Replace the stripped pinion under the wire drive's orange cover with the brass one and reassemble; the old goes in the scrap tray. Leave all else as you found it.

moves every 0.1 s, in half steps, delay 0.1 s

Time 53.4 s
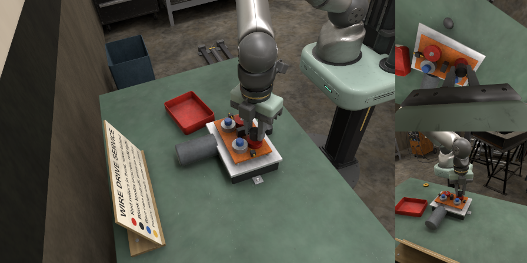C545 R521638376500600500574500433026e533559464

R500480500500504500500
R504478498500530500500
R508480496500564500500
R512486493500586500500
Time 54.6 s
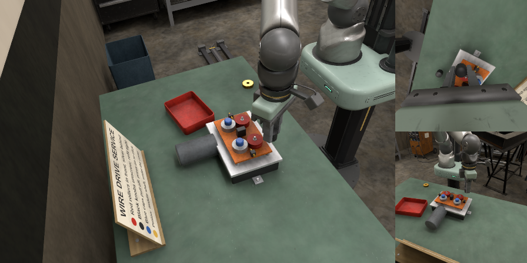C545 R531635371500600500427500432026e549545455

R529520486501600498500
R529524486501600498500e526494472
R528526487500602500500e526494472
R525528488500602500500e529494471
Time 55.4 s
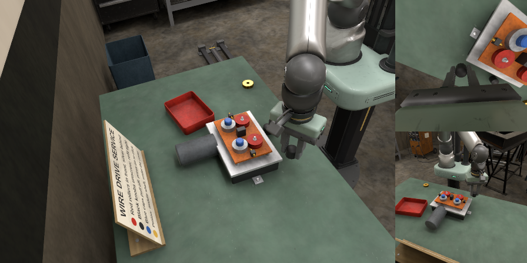C545 R542647366500600500430500572026e562541441

R508540496500576500500
R504546498500546500500
R503548499
R500536500500502500500
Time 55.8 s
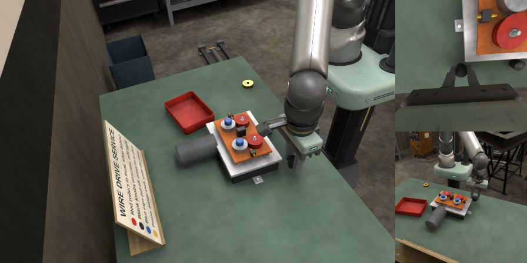C545 R544656365500600500470500595026e565543435

R499518502
R500508500
R500506500500500500511
hold
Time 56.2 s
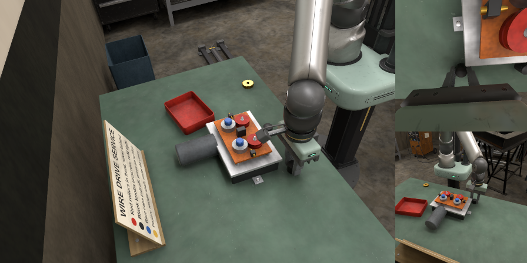C545 R544660365500600500470500595026e564545433

hold
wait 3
R500476500
R497448501500500500492
R487428508
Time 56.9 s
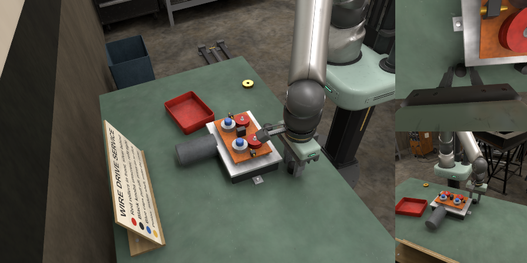C545 R544659365500600500470500595037e564545434

R473422518
R456428533
R441440542
R431456550
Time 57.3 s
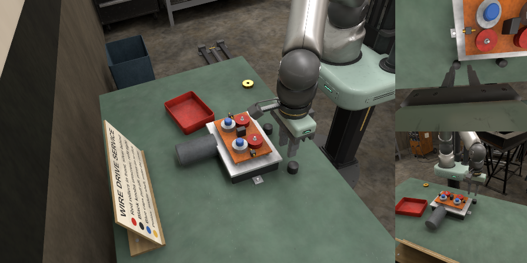C545 R538642369500600500470500595029e567538442

R427466552e480492540
R423474554
R420482555
R427492552
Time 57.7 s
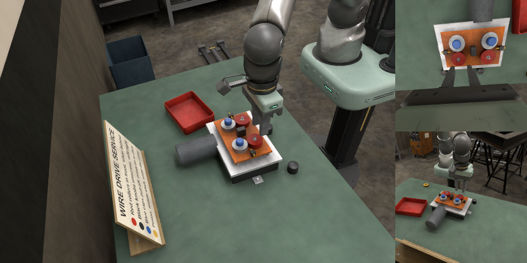C545 R522634380501600500470500595029e563536450

R433502549
R446512538
R462522525
R482528512
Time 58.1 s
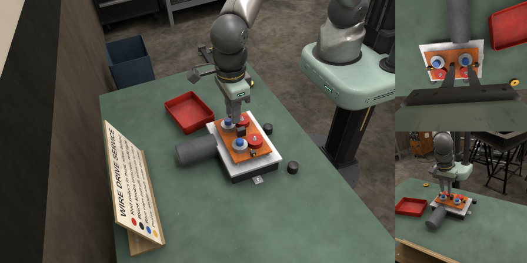C545 R508634391501600500470500595029e558537455

R495526504
R500520500
R501514498
hold
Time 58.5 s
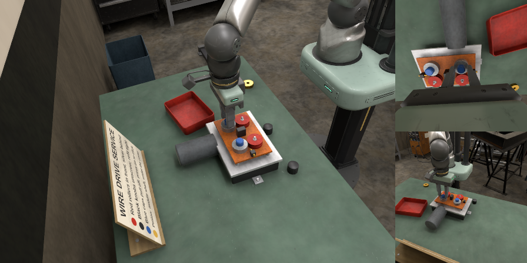C545 R505639392501600500470500595029e556539454

hold
R499500502500500500471
hold
R500500500
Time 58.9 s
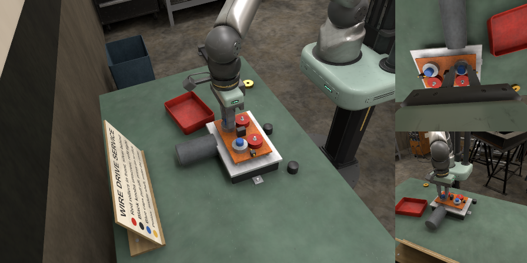C545 R505640392500600500470500595019e555539454

hold
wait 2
R500490500
R500478500
R500462500
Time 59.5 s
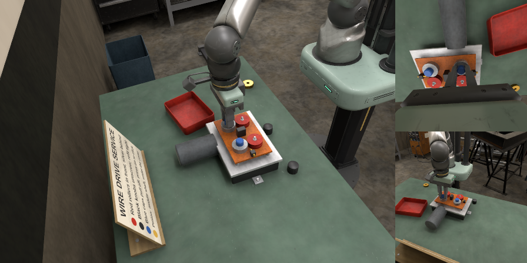C545 R505640392501600500470500595019e555539454

R503458502
R514470512
R528478526
R548500544
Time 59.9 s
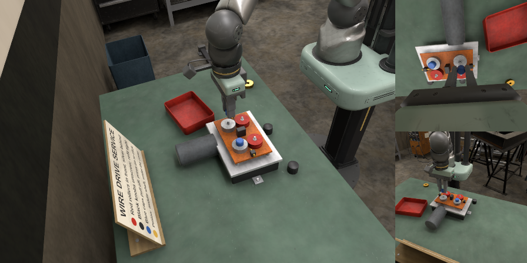C545 R507632394500600500470500595019e559536456

R561522556
R565538558
R560552555500502500500
R551566549
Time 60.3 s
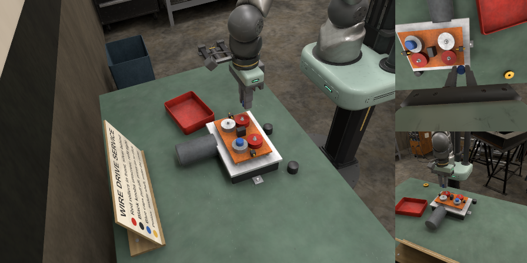C545 R520638406500600500470500595019e568529463

R544572542
R530574527
R516570516
R506554506
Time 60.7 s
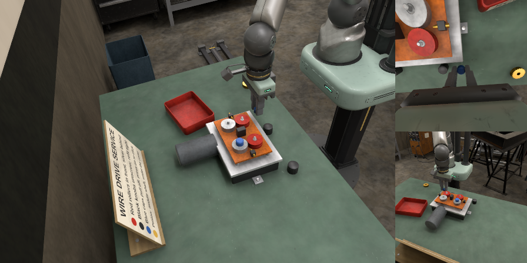C545 R528653413500600500471500596019e568529463

R502538501
R500522500e482510495
R498510499
R500504500
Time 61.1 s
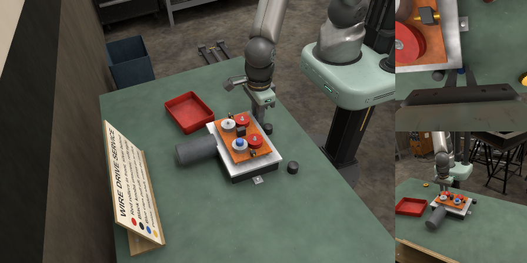C545 R529661414500600500471500596019e563532460

R500504500500500500511
hold
hold
R500500500
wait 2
R500494500
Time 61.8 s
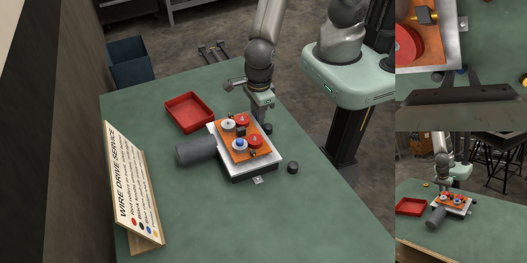C545 R529661414500600500471500596030e562533460

R500484500
R500470500
R499456497
R494438487
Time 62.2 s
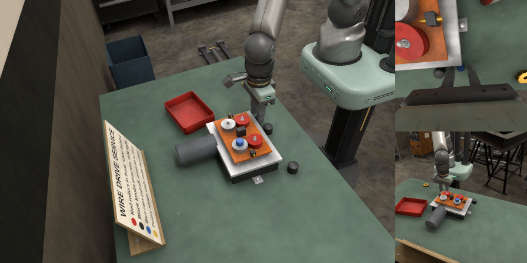C545 R529657414500600500471500596030e565531462

R487426472
R481430453
R475440437
R470452427
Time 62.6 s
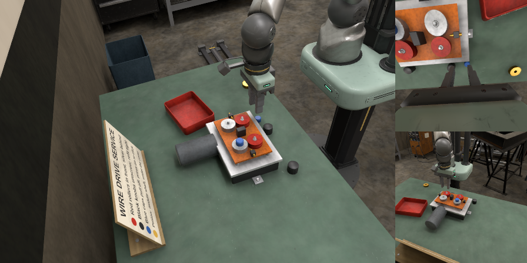C545 R525642406500600500471500596030e570528463

R466464422
R464474418
R464482418
R466490422
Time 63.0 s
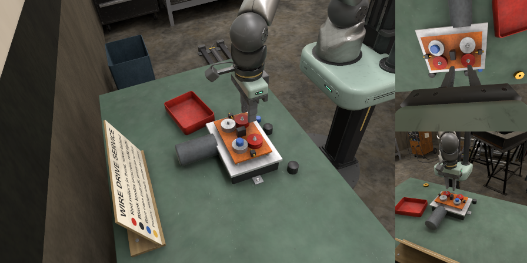C545 R518634389501600500471500596030e564533456

R469500428
R476512443
R483522460
R491526482
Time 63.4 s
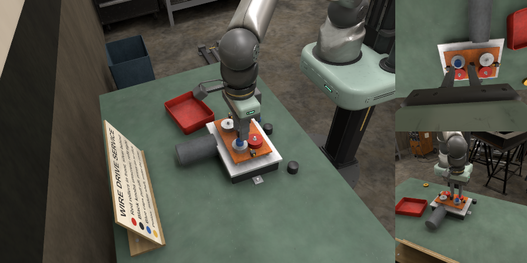C545 R512635374501600500471500596030e557542446

R498526496
R500520500
R500514500
hold
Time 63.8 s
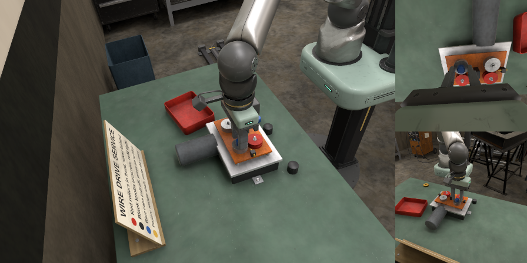C545 R511640373500600500471500596030e555545443

hold
R500500500500500500470
hold
hold
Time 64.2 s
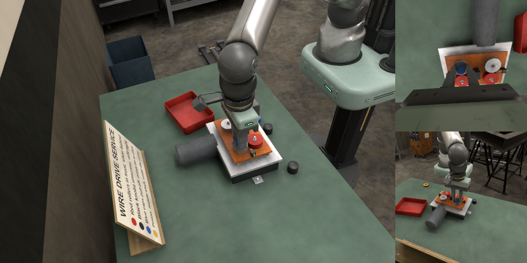C545 R511640373500600500471500596019e555545443

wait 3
R500490500
R500478500
R500462500
R504458498
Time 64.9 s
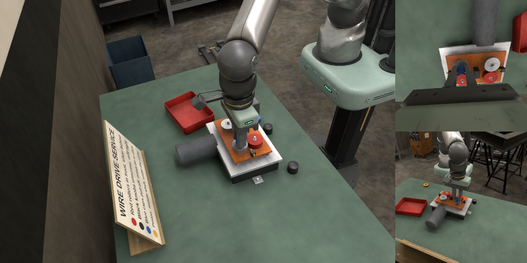C545 R511637373500600500471500596019e555544443

R514472486
R532484471e510500492
R550508454e510506478
R564532444e510514463
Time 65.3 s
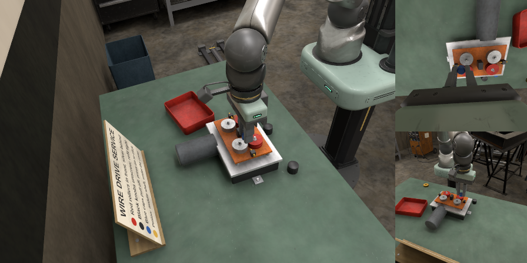C545 R516632369500600500471500596019e558543443

R567550439
R562564443
R551574452
R542578463
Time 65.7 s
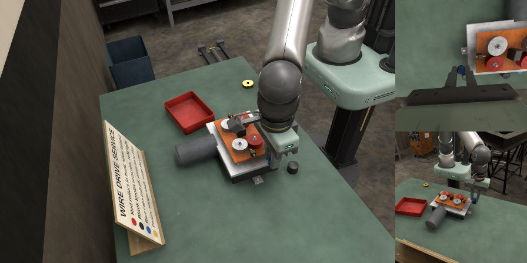C545 R530644356500600500471500596019e560547434

R526572476
R512562489
R505542496
R503524499
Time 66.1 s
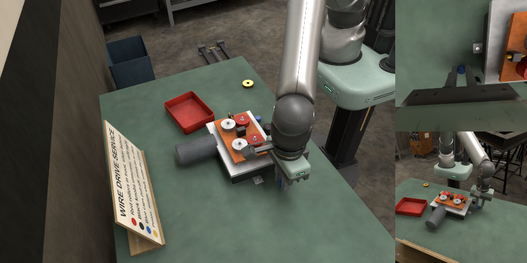C545 R535659352500600500471500596019e559554426

R500512500
R499506502500500500511
hold
R500500500
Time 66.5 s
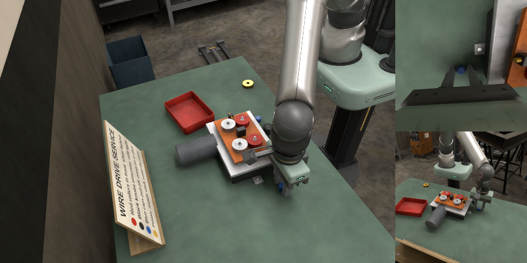C545 R535661352500600500471500596030e559556425

hold
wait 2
R500484500
R499462502500500500517
R496436509
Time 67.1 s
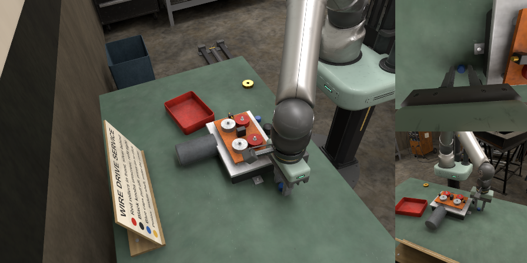C545 R535659351500600500471500596032e559555425

R491418520
R481418543500498500500
R473426561500496500500
R464442575500496500500
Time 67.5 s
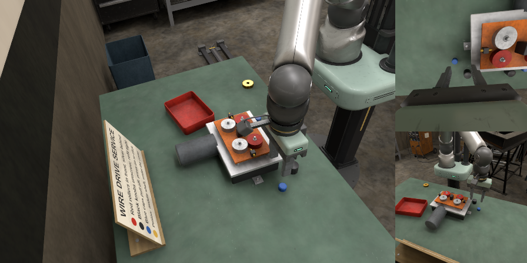C545 R532642358500600500470500595047e562547433

R463456584500496500500e500460568
R461472590501496498500
R458482592503496499500
R460494589502496501500
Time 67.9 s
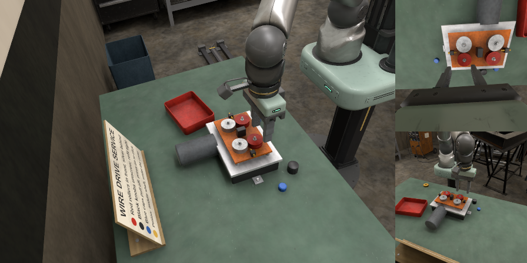C545 R524634377500600500467500594047e563537448

R463506584500496500500
R470518566
R479528546500498500500
R489538524
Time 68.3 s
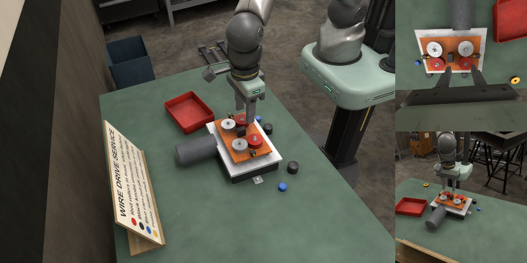C545 R516636393500600500464500593047e563533457

R497542508
R500532500
R501516498
R500508500
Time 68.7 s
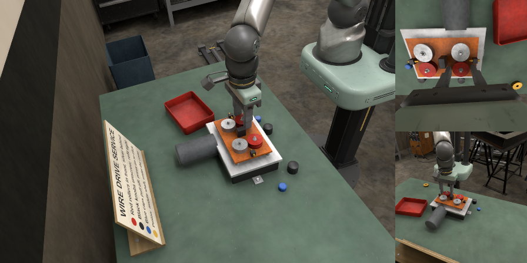C545 R515643395500600500464500593047e560535457

R500506500
R500504500
hold
hold
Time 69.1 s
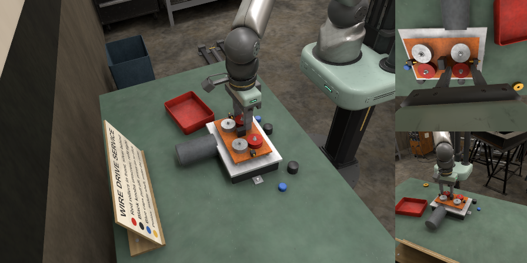C545 R515644395500600500464500593047e560535456

R500500500500500500460
R500500500500500500460
R500500500500500500460
R500500500500500500490
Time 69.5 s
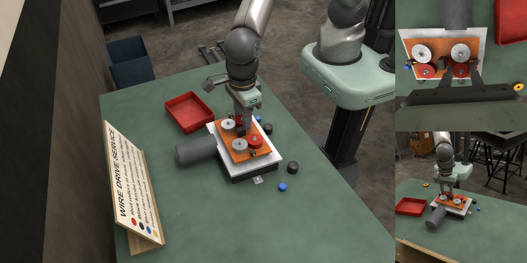C545 R515644395500600500464500593039e560535456

R500500500500500500490
R500500500500500500490
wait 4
R500490500
R500480500
R500464500
R501452503
R503452517
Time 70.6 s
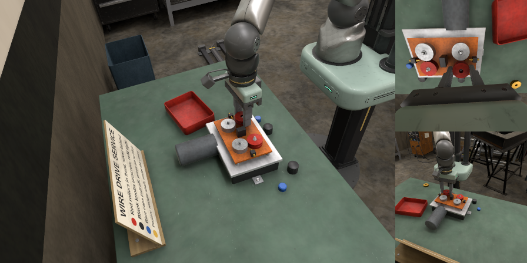C545 R515640395500600500464500593039e562534457

R506468538501502498500
R510498564501504498500
R515526582500506500500
R516548588500506500500
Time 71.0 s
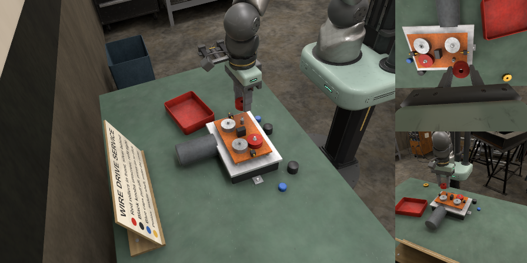C545 R517634403500600500465500594039e567530463

R516560583500506500500
R513570571500504500500
R511572558502504501500
R507568541
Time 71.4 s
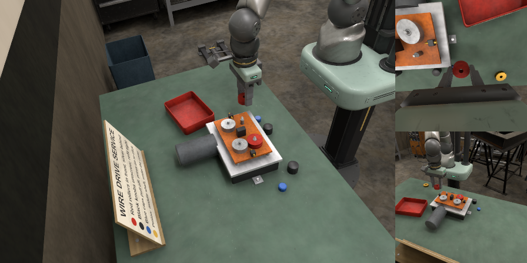C545 R520647421500600499469501595039e569528468

R504556522
R503540509
R502522501
R500510500
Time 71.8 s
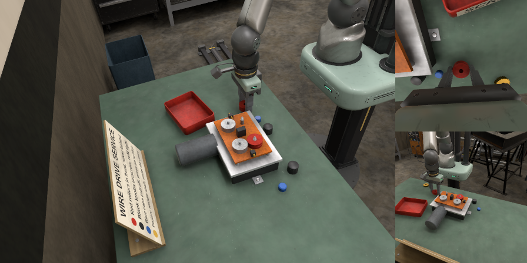C545 R521660427500600500470500595039e563531467

R497506501500500500511
R500504500
hold
R500500500
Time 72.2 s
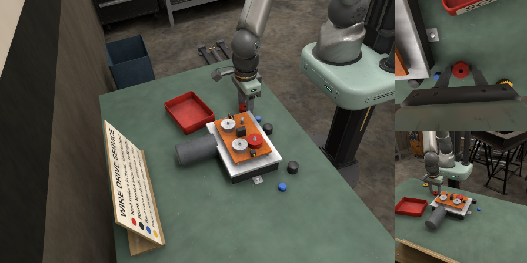C545 R521661427500600500470500595050e562532466

hold
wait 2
R500482500e507494514
R499460497500500500496
R500434486
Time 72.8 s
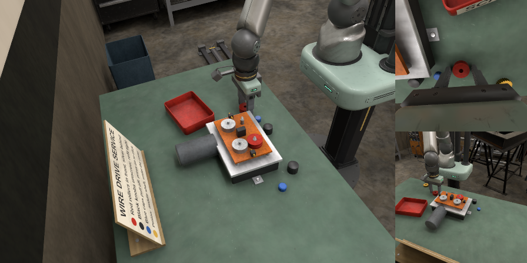C545 R521660427500600500470500595050e562531467

R502420465500502500500
R502420443
R501428423498502499500
R500440411498504499500
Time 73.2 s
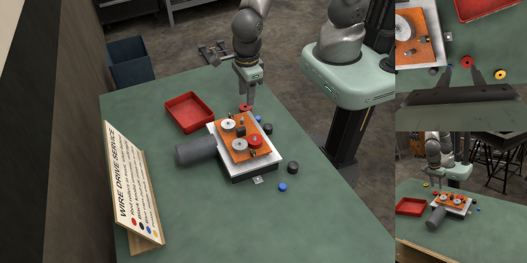C545 R521644420500600500471500596046e570527469

R499450405500504500500
R500464399500504500500
R500476396500504500500
R501494395500504500500
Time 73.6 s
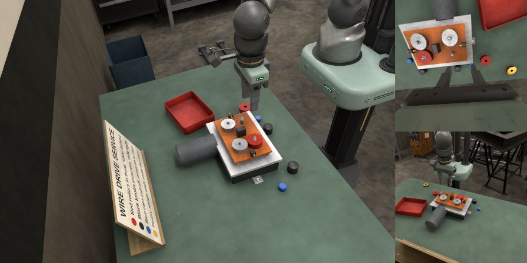C545 R521633399500600500474500597046e569529462

R500512399500504500500
R500536425500504500500
R498554456
R499550480
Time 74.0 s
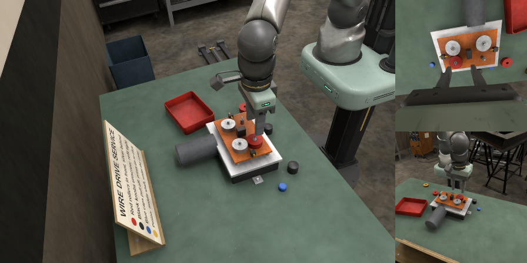C545 R521635379500600501477499597046e563537449

R500536493
R502522501
R499514502
R499506502
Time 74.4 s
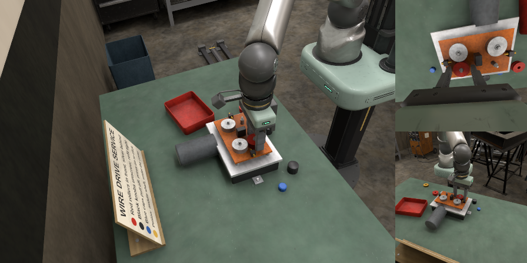C545 R521643376500600500477500597046e560541445

hold
hold
R500500500500500500460
R500500500500500500460
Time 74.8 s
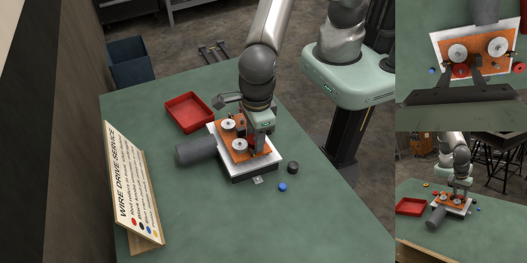C545 R521644376500600500477500597046e559541445

R500500500500500500461
hold
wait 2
R500488500
R500474500
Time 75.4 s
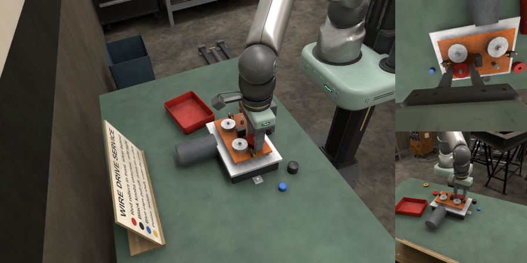C545 R521644376500600500477500597039e559541445

R500460500
R504456501
R523464508500498500500
R548482515500496500500
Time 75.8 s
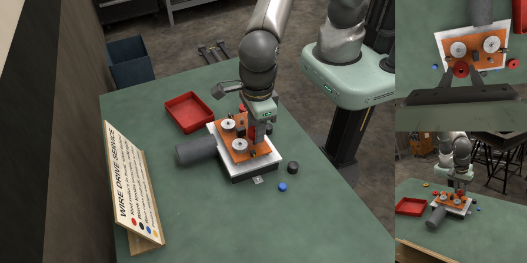C545 R522636376500600500477500597039e562538447

R569514520500492500500e525476519
R578548524500492500500
R563576521501494498500
R544588513501496498500
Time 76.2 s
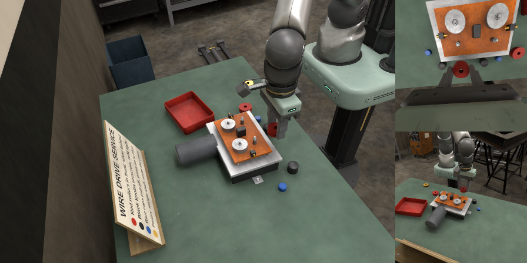C545 R537642381500600500472500596039e567533450

R523582508500498500500
R512566503
R504544501
R500526500
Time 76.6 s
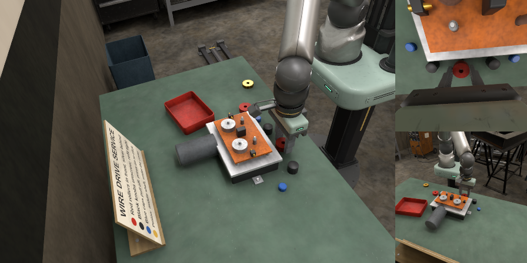C545 R542659382500600500471500596039e565537445

R499510502
R500506500500500500511
hold
R500500500
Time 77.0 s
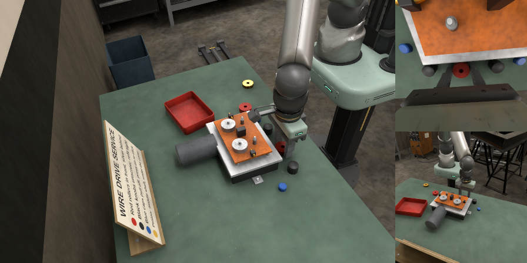C545 R542661382500600500471500596050e564539443

hold
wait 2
R500482500
R497460501500500500496
R486436503
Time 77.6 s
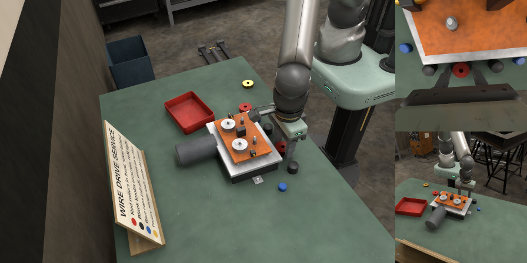C545 R541660382500600500471500596050e564538444

R471422507
R451422513500502500500
R432432519500504500500
R415446522501506498500
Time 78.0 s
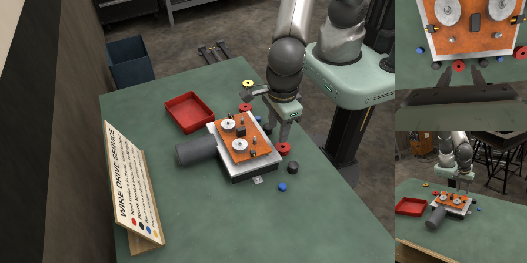C545 R535644384500600500471500596046e567533451

R410460524500506500500
R408476522500506500500
R415490522500504500500
R430508518500504500500e462522506
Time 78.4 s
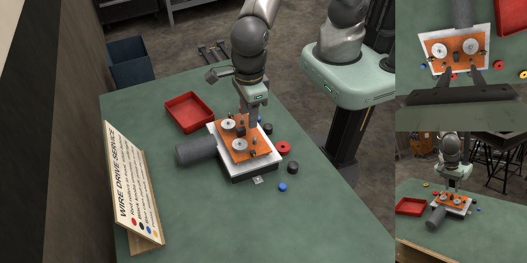C545 R516635389500600500476500597046e562535454

R452522514
R477534506
R493540500
R500532500
